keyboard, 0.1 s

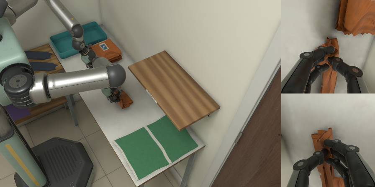R -131 1276 987, 32 94 12, -81 33 -48, 0, tips 0 -8 144, 23 0 144, 0 10 148, -23 -2 145. L -280 1275 1248, 29 94 18, 81 -34 47, 2, tips 0 7 144, 23 4 144, 0 -13 147, -23 -2 145. Base. Camera 2130, 1 78 62, 100 -1 0

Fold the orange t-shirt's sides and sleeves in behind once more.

R> a2 r4 s1 x1 L> a1 r3 s1 x2
